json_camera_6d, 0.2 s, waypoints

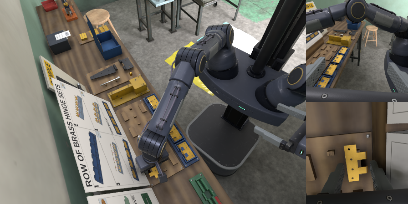R -4 259 783, -1 60 80, -89 37 -28, 45. L 343 49 579, -60 -42 68, 77 -53 36, 110. Base. Camera 824, -6 -57 -82
{"right": {"position": [-0.004, 0.259, 0.783], "rotation": [0.463, 0.713, -0.527, -0.886, 0.367, -0.283], "gripper": 0.045}, "left": {"position": [0.343, 0.049, 0.579], "rotation": [-0.210, -0.740, -0.639, 0.770, -0.528, 0.358], "gripper": 0.110}, "base": [0.000, 0.000, 0.000]}

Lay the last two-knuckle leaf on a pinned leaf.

{"right": {"position": [-0.004, 0.261, 0.784], "rotation": [0.463, 0.711, -0.530, -0.886, 0.362, -0.288], "gripper": 0.045}, "left": {"position": [0.343, 0.048, 0.579], "rotation": [-0.209, -0.742, -0.638, 0.771, -0.526, 0.360], "gripper": 0.110}, "base": [0.000, 0.000, 0.000]}
